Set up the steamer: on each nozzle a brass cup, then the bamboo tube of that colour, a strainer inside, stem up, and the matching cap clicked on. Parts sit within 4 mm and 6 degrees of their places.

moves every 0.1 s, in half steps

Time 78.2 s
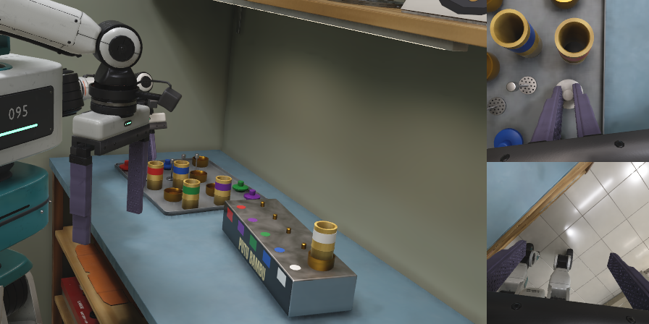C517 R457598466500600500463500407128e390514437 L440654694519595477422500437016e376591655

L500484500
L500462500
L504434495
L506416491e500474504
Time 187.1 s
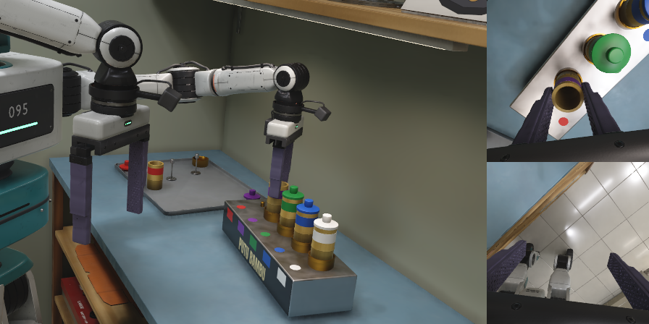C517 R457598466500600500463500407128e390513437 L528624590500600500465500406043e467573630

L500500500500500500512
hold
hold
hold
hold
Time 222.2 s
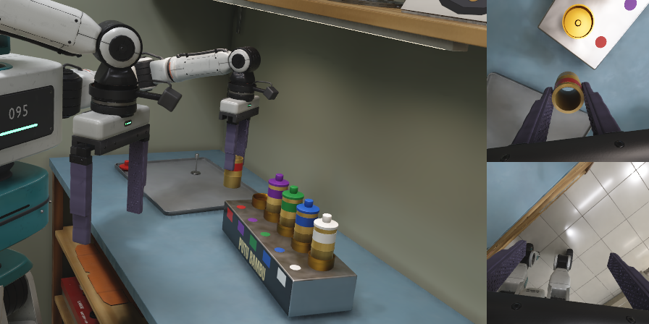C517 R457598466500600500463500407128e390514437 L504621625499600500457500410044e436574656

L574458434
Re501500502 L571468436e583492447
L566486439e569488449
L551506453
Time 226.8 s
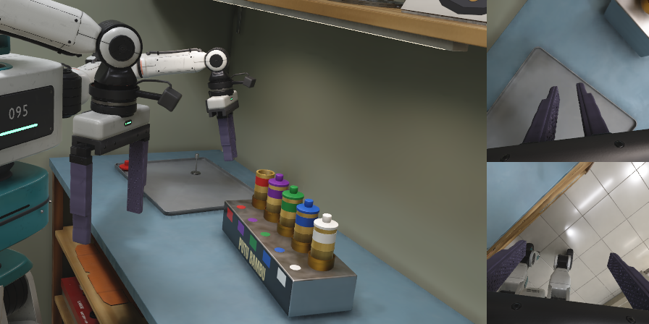C517 R457598466500600500463500407128e390514437 L498627662523597494476500403028e411575662

L457516596500488488500
L457516596497488488500
L458518598497490488500
L460518597500490488500
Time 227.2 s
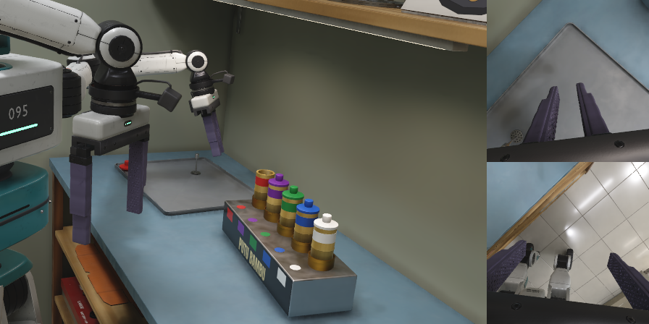C517 R457598466500600500463500407128e390514437 L490631684533594494484499401028e398576662

L459516595500488488500
L457516596500488488500e476520496
L458516598500490488500e485522495
L460516594500490488500e496518498
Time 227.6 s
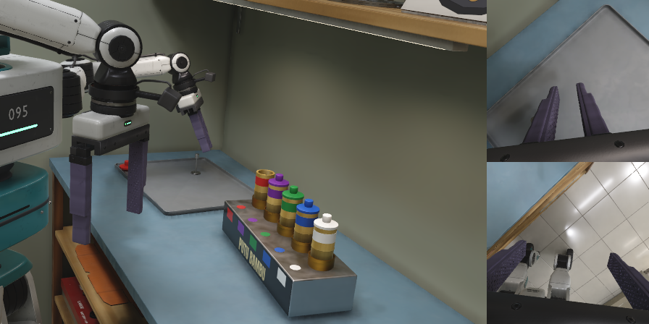C517 R457598466500600500463500407128e390514437 L481634705542591496492499400028e394580662

L463516590500490488500
L467514575501490490500
L476510556503492493500
L487504532502496496500
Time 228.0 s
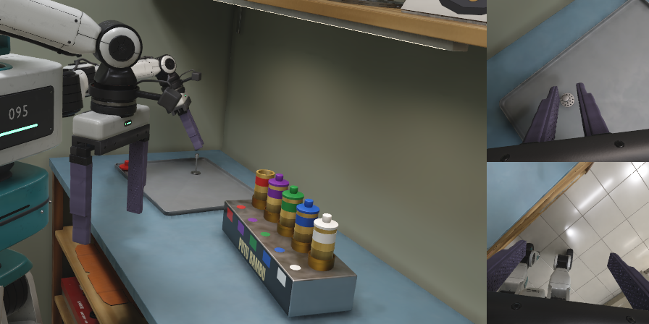C517 R457598466500600500463500407128e390514437 L474637720548588499498500400028e395583662

L496500512
L499500503
hold
hold
L499516503
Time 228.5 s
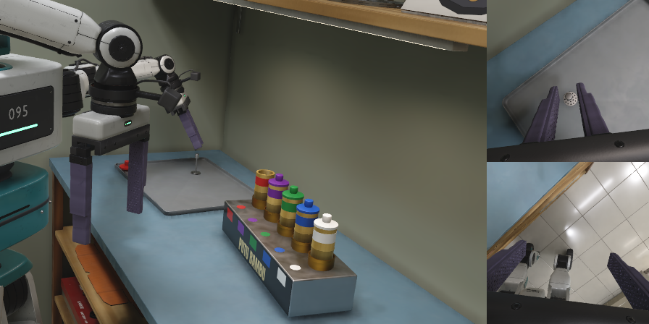C517 R457598466500600500463500407128e390514437 L474637720548588499498500400028e396583662

L499530503
L501532502
L500526500500500500472
L500516500
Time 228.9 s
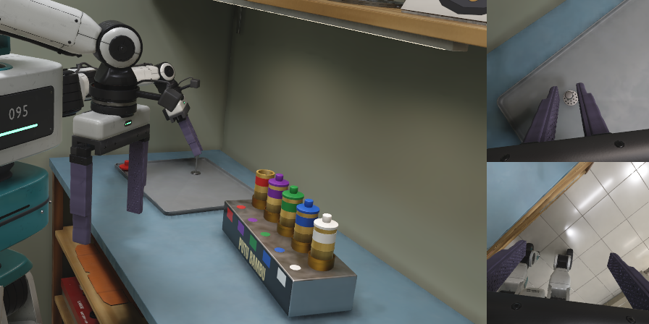C517 R457598466500600500463500407128e390514437 L474643721548588499498500400028e396585661

hold
L500502500
hold
hold
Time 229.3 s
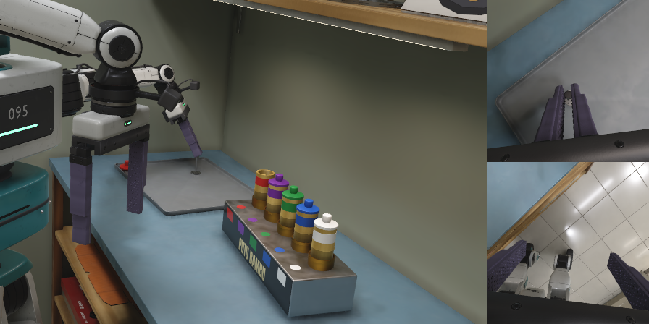C517 R457598466500600500463500407128e390514437 L474644721548588499498500400011e396586661

hold
hold
L501484497
L504466491500498500500
L514456470500494500500
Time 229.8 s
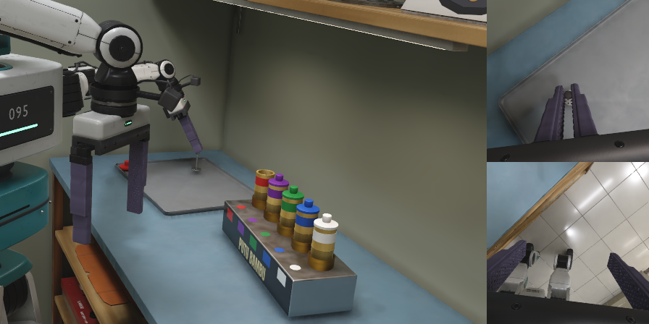C517 R457598466500600500463500407128e390514437 L475639719548588500500500400011e395584661

L523456447500492500500
L532458427500488500500
L540460413499486498500
L544462408499486498500
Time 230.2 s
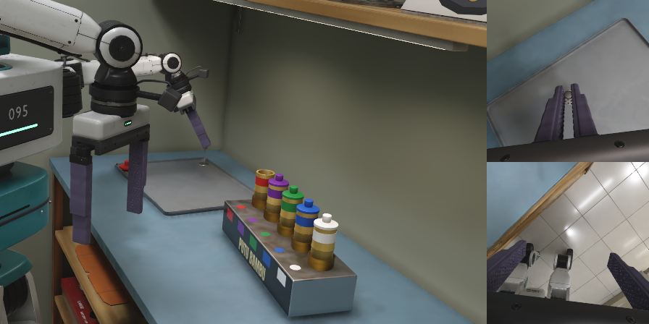C517 R457598466500600500463500407128e390514437 L482630703548588505509501400011e387581660

L542462407497484499500
L542462407498484501500
L542462407498486501500
L542464407497486499500e520490506
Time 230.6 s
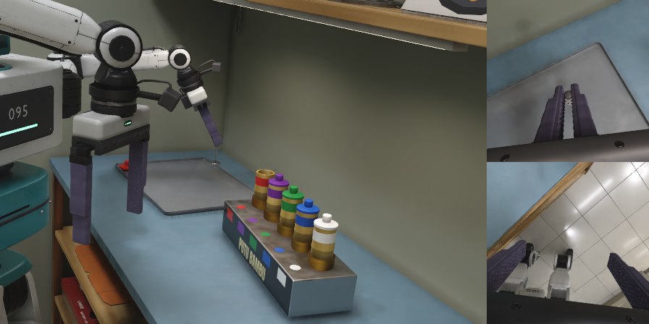C517 R457598466500600500463500407128e390514437 L491622682546588510521501402011e386575660

L544464408499484498500
L544462408499484498500
L541462408498484501500
L541462408498484501500
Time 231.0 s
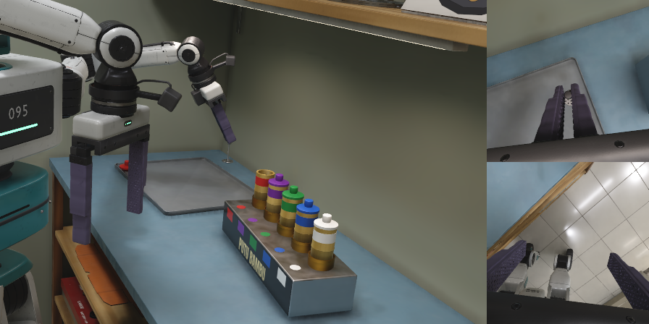C517 R457598466500600500463500407128e390514437 L500614662545588516533500405011e395572662

L541464408499484498500
L542464409499484498500
L542462409500484500500
L542462407500484500500
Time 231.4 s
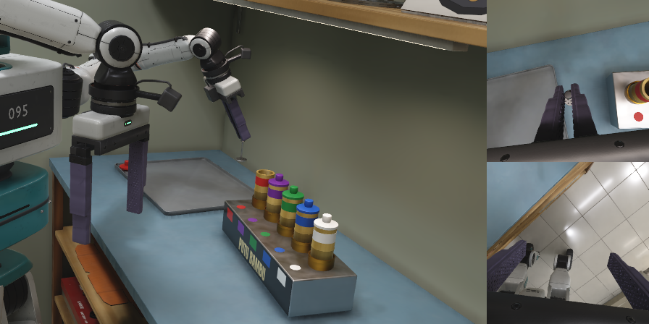C517 R457598466500600500463500407128e390514437 L508606642543588521544501410011e414571662

L542464407500484500500
L541462408499484498500
L539464409499486498500
L540474413500486500500
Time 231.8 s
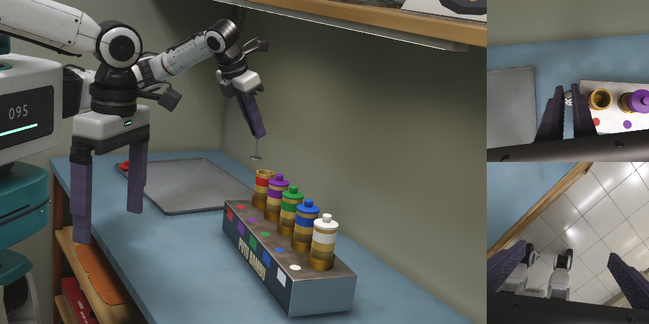C517 R457598466500600500463500407128e390514437 L517598622540588526554500416011e440574653

Re501500502 L538486419500486500500e594502440
L529502437500490500500
L517514460500494500500
L507516481499498498500
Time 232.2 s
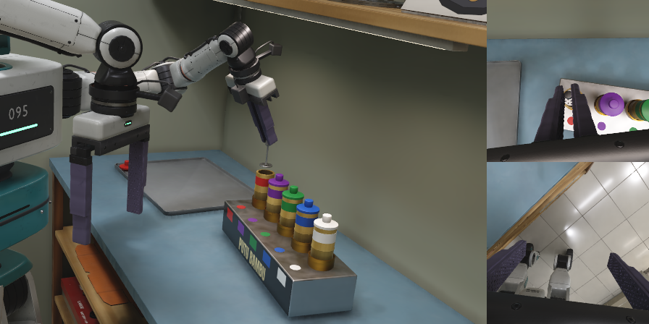C517 R457598466500600500463500407128e390514437 L522599610538588529560501420011e455574643

L503506493
hold
hold
L500506500
L497512499
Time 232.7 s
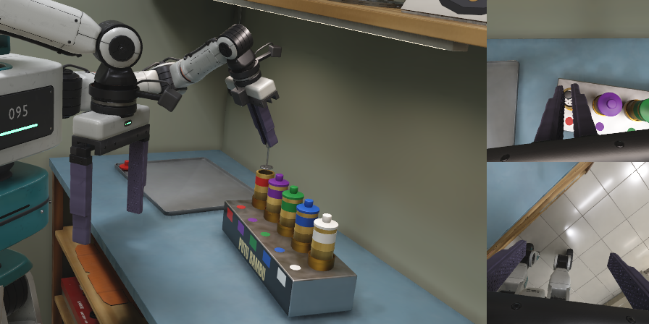C517 R457598466500600500463500407128e390514437 L522600609539588528560500420011e455575643

L497518499
L498520501
L500528500
L500536500
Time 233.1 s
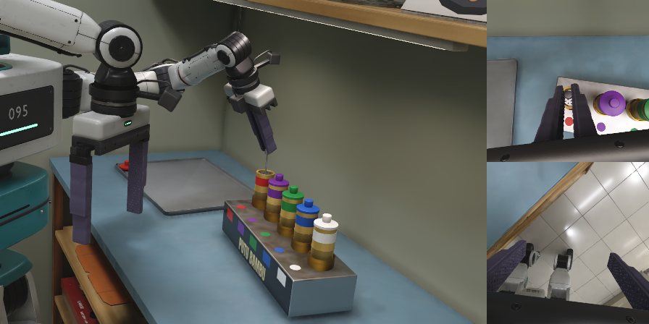C517 R457598466500600500463500407128e390514437 L522604609539588529560500420011e454576644

L500540500
L500540500
L500534500
L500526500
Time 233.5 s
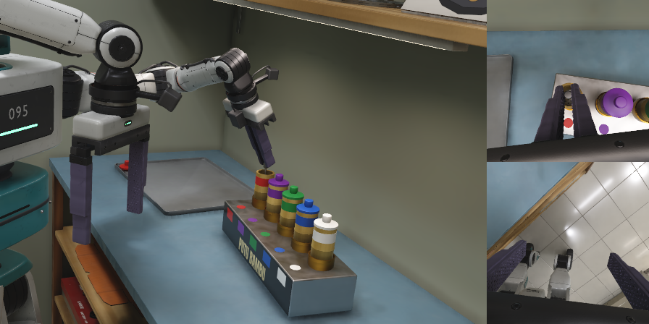C517 R457598466500600500463500407128e390514437 L522613609539588529560500420011e451577646

L500518500
L500510500
hold
hold
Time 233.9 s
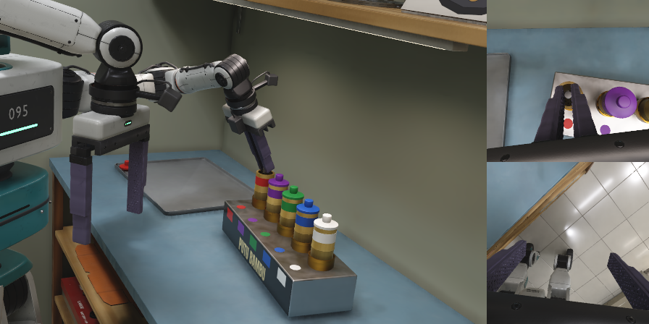C517 R457598466500600500463500407128e390514437 L522615609539588528560500420011e451578647

L500500500
hold
L500500500500500500512
hold
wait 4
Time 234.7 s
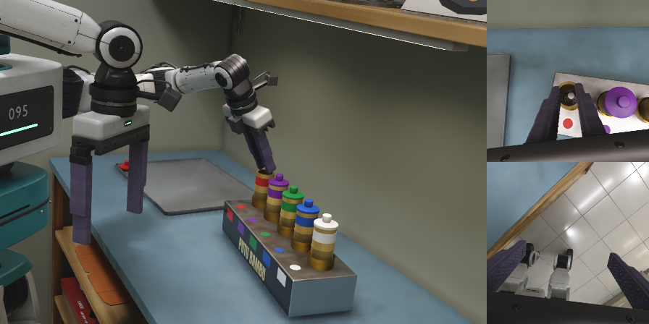C517 R457598466500600500463500407128e390514437 L522615609539588528560500420023e451578647

L500498500
L498484504
L494470513
L485468533498500504500
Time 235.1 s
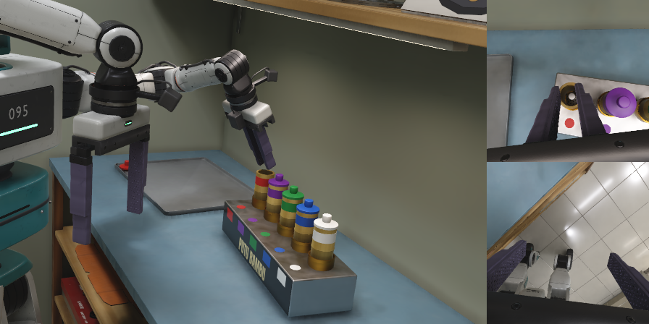C517 R457598466500600500463500407128e390514437 L521612611539588528560500420023e450577647

L477476553496500505510
L469498567496500505500
L461520577495500508500
L455530586494500509500
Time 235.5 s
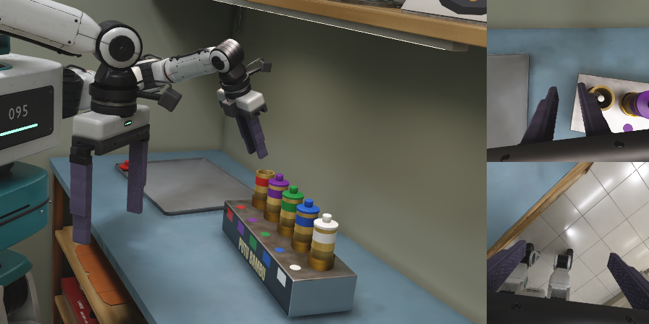C517 R457598466500600500463500407128e390514437 L515611624535590526560500420033e438574654

L451530591494500509500
L446528591495500508500e404482528
L443528589495498508500e409488520
L442528587494498509500
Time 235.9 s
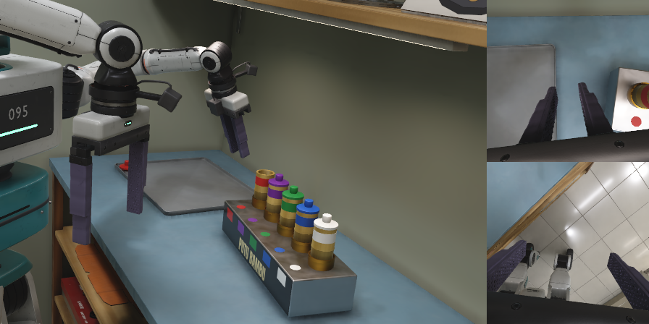C517 R457598466500600500463500407128e390514437 L504618644529593522560500420033e417570661

L439528586494500509500
L435530584494500509500
L433528581494500509500
L429528578494500509500e436500496
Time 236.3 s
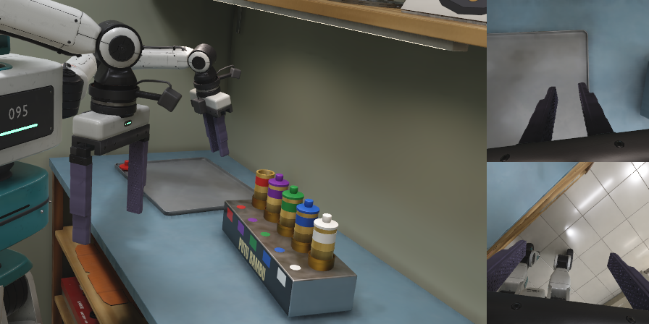C517 R457598466500600500463500407128e390514437 L490624663523596517560500420033e400567662

L427528575494500509500e442506494
L424528574494500509500
L423528573494500509500
L419528570494500509500
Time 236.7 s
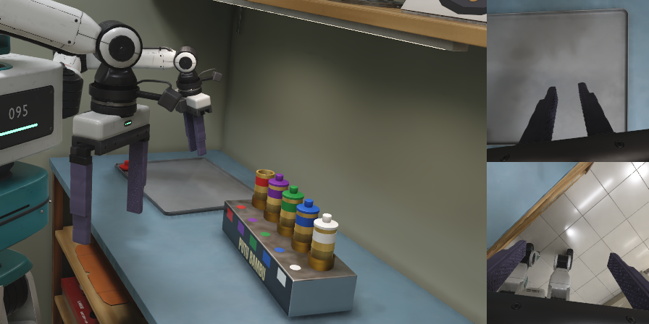C517 R457598466500600500463500407128e390514437 L474630679517598512560499420033e388568660

L417528567495500510500
L415528564496498509500
L413528560495498508500e462510489
L412526559494500509500e470512490
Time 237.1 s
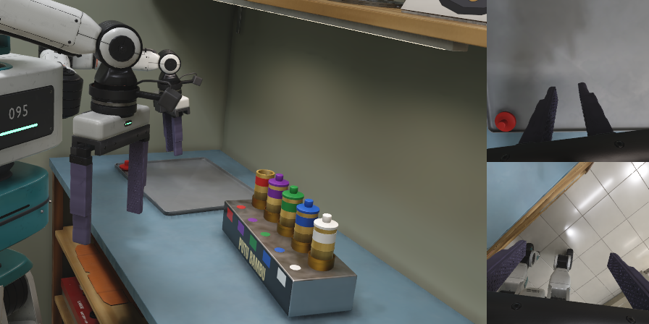C517 R457598466500600500463500407128e390513437 L455636694511599508560500420033e379569658

L411528557494500509500e476510492
L408528554495500510500
L406526550495500508500
L410526545495500508500
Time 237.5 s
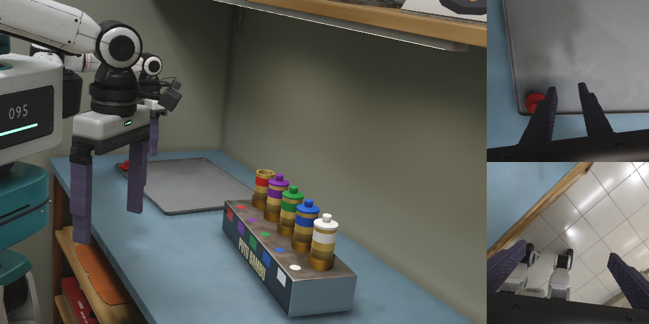C517 R457598466500600500463500407128e390513437 L436642706505600503560499420033e374571656

L417524541495500508500
L436518529497500507500
L455512519499500506500
L476506511
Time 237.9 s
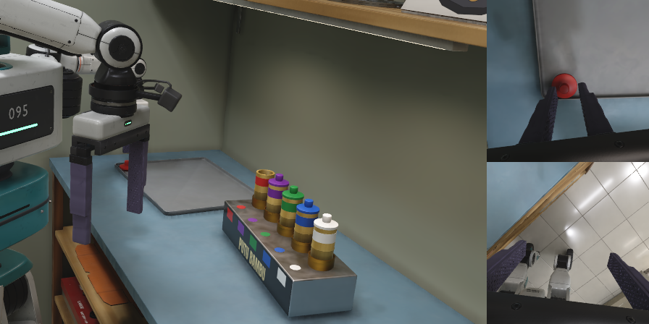C517 R457598466500600500463500407128e390513437 L421647713500600500560500420033e373572656

L493502504
hold
hold
hold
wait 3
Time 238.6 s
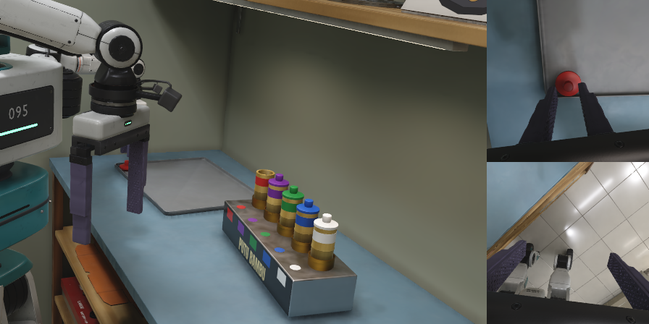C517 R457598466500600500463500407128e390513437 L420647713500600500560500420033e373572656

L501516502
L501532502
L500536500
L500528500500500500467
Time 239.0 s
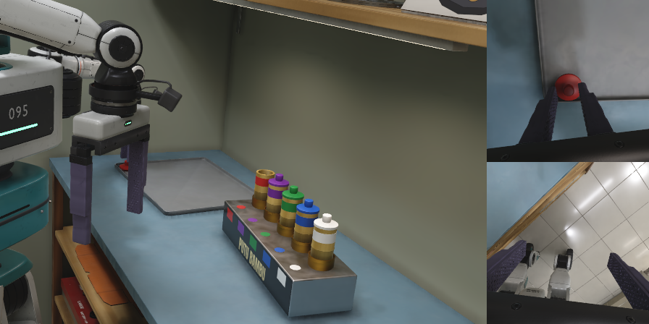C517 R457598466500600500463500407128e390513437 L420652714500600500560500420033e373574656

L500516500
L500506500
hold
hold
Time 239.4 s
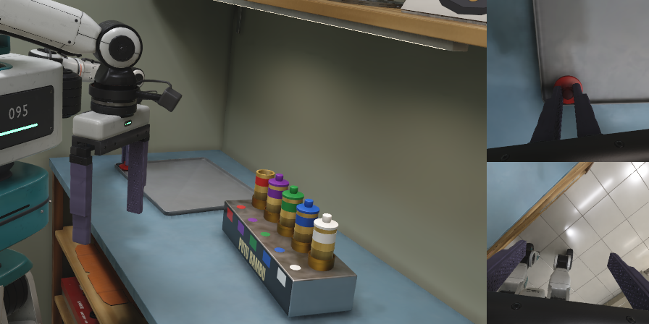C517 R457598466500600500463500407128e390513437 L420654714500600500560500420017e373575656

hold
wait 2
L503484498
L510466494
L529458479
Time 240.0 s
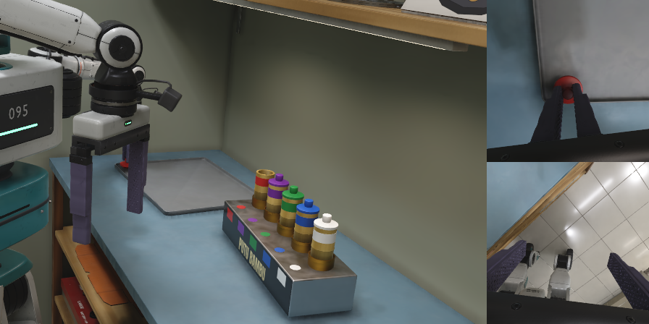C517 R457598466500600500463500407128e390513437 L421651713500600500560500420016e373574656

L548460464
L569466452
L584472442
L588476437
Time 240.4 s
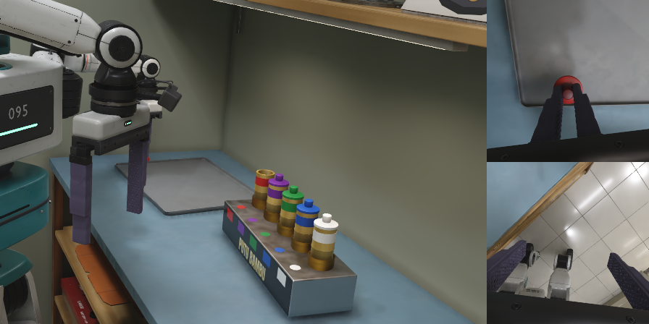C517 R457598466500600500463500407128e390513437 L435643703500600500560501420016e376569657

L586476434
L585476432
L584476430e538500511
L584476430
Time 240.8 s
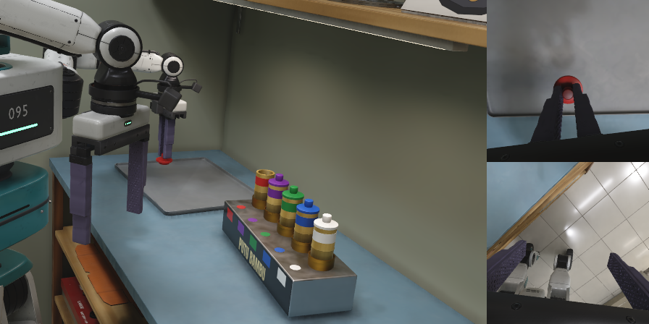C517 R457598466500600500463500407128e390514437 L453638688499600500560501420016e384568659

L583476429
L581478427
L579478426
L578476425
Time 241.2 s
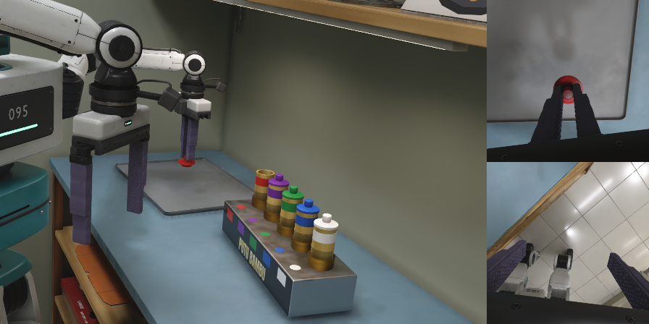C517 R457598466500600500463500407128e390514437 L471633672499600500560500420016e397567662

L577476423e567512505
L575476421
L575476421
L573478421
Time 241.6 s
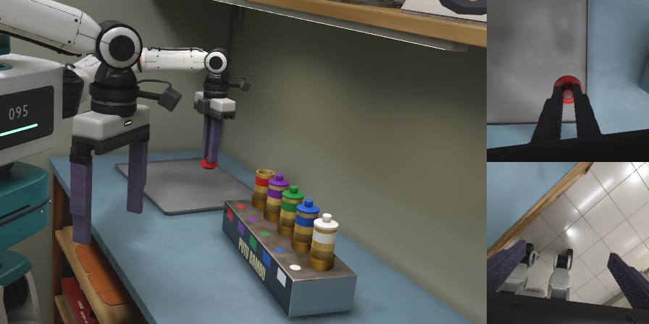C517 R457598466500600500463500407128e390514437 L487628654499600500560500420016e413569662

L570476420
L569476418
L568476417
L563466420
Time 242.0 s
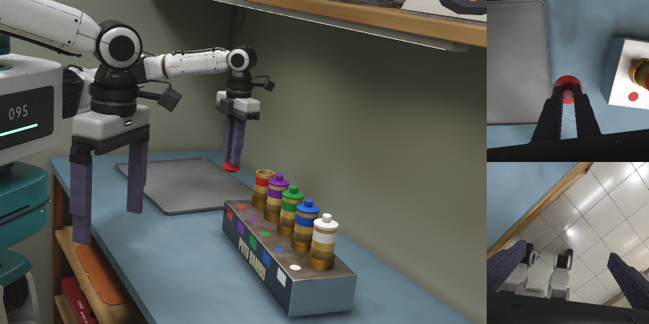C517 R457598466500600500463500407128e390514438 L502622636499600500560500420016e433573657

L554456428
L539452446
L529456463
Re499500498 L525458468e537484476
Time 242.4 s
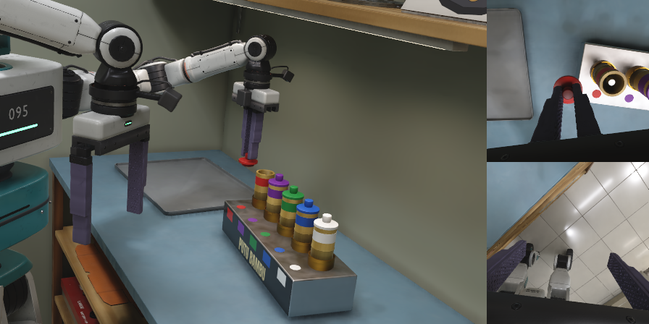C517 R457598466500600500463500407128e390514437 L511613623500600500560500420016e448576649

L529464460e537472472
L538474445e547478463
L541494441e546490461
L534512452e531496471
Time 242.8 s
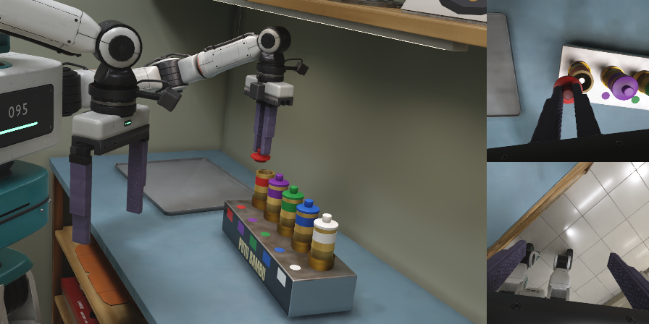C517 R457598466500600500463500407128e390513437 L519607613499600500560501420016e457571641

L519516471
L509508487
L502502496
hold
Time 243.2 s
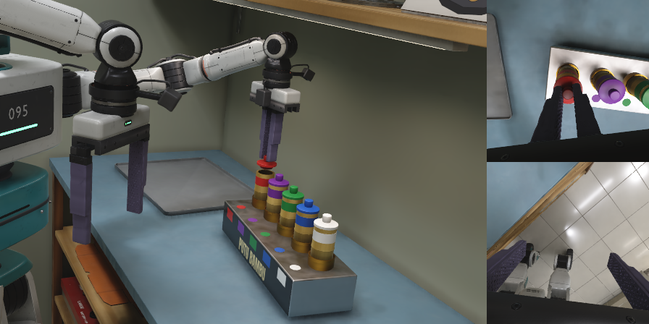C517 R457598466500600500463500407128e390514437 L521609609500600500560500420016e459571639

hold
hold
hold
L497500499
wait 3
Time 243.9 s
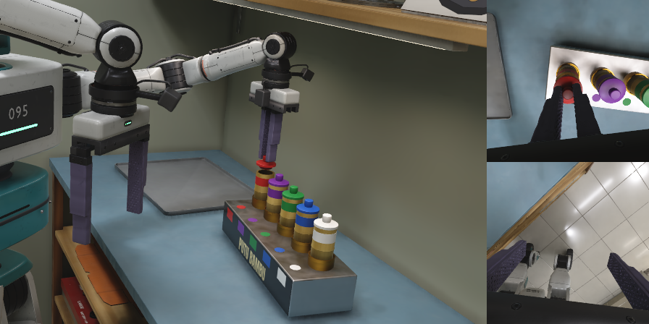C517 R457598466500600500463500407128e390514437 L521609608500600500560500420016e459571639

L504500502
L508500505
L505506504
L503512501
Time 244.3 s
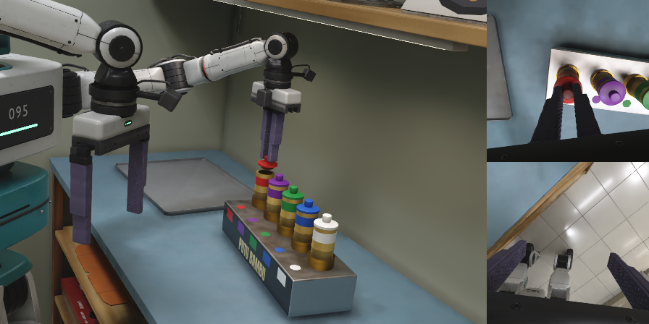C517 R457598466500600500463500407128e390514437 L522610609500600500560500420016e459571639

L501518502
L500520500
L500516500
L500516500
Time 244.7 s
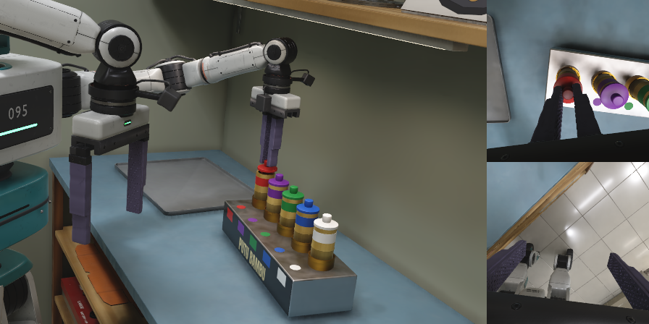C517 R457598466500600500463500407128e390514437 L522613609500600500560500420016e459572640

L501524502
L501532502
L502538503
L503542505
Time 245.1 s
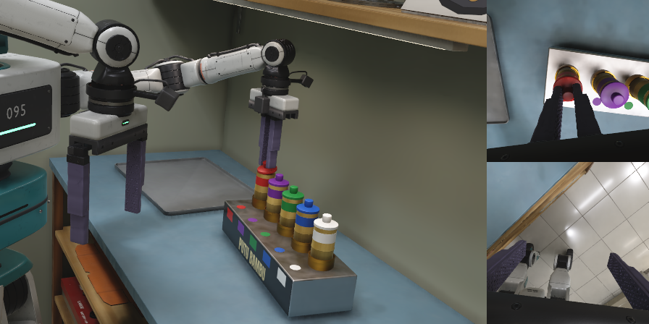C517 R456598466500600500463500407128e390513437 L521614609501600499560499420017e458573640

L505542504
hold
L507542503
hold
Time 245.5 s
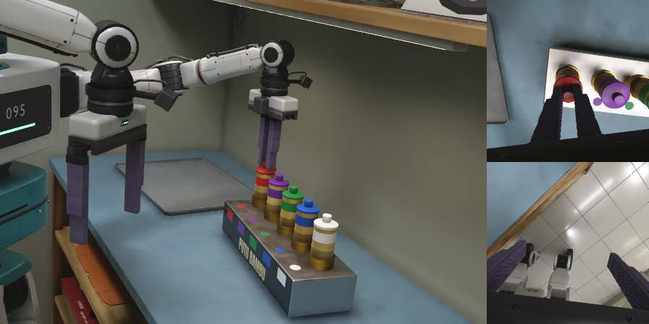C517 R456598466500600500463500407128e390514437 L521616609501600500560499420018e458573640

L505528504
L505530504
L505534504
L505536504
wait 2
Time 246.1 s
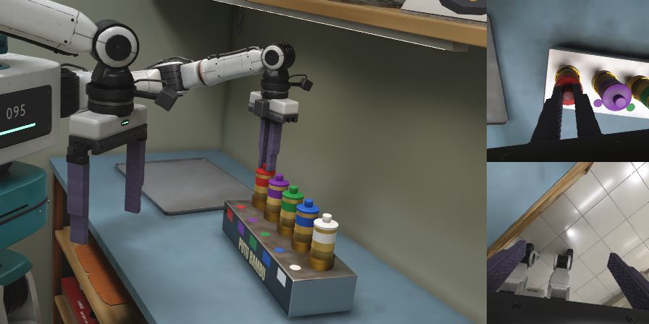C517 R456598466500600500463500407128e390514437 L521616609500600499560499420017e458573640

L505518504
L505504504501500502511
L505502504
hold
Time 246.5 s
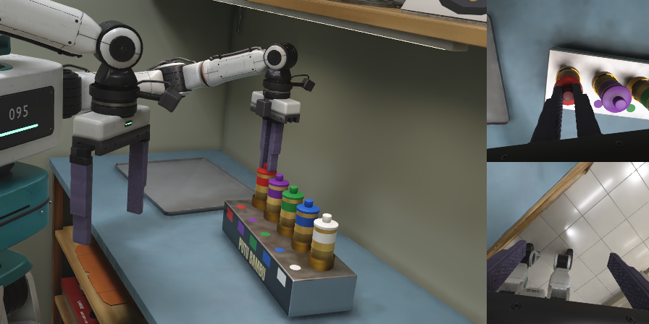C517 R457598466500600500463500407128e390514437 L522615609499600500560500420017e459573640

hold
hold
L500502500
L500498500
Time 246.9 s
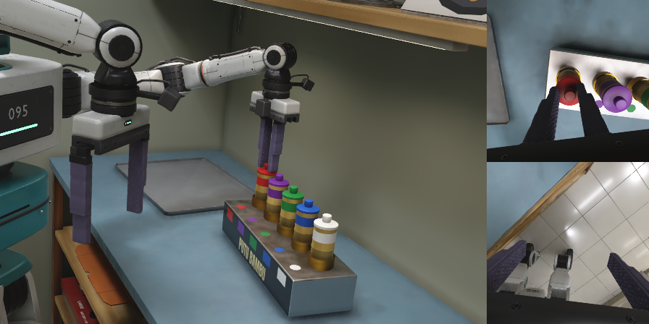C517 R457598466500600500463500407128e390514437 L522615609500600500560500420028e458573640

L499484498
L496468493
L482460479
L466460462500500500540
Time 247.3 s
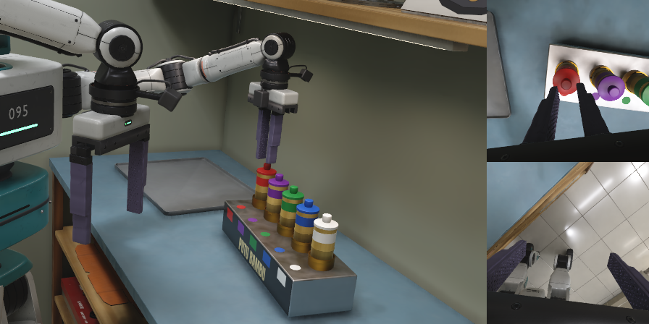C517 R457598466500600500463500407128e390514437 L519609606500600500560500420028e459572639

L452464443500500500540e493484504
L438474428500500500540e493478504
L432484423500500500528e495486503
L431492421e504494495
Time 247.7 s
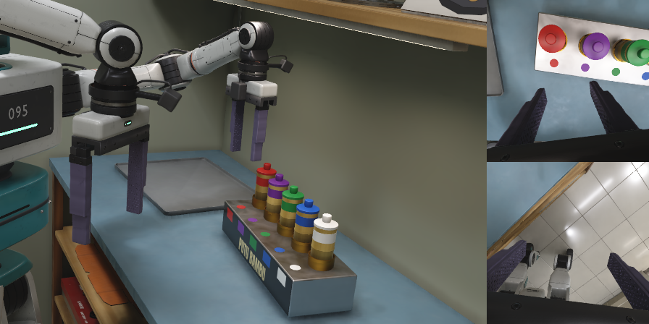C517 R457598466500600500463500407128e390514437 L506603591501600501560500420068e458569640

L434486426e508488490
L442478435e510480486
L457474451e509476487
L473476469e507478488
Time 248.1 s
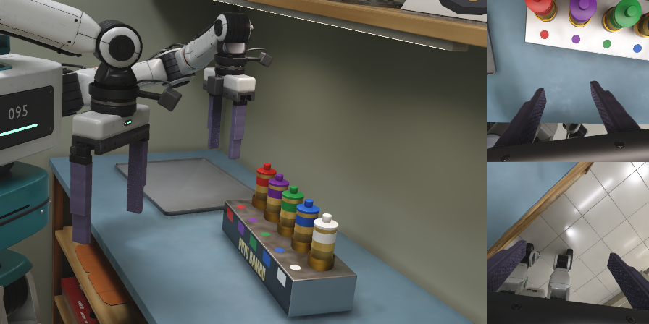C517 R457598466500600500463500407128e390514437 L494599579501600501560500420070e460565637

L488484484e503484493
Le502496496
hold
hold
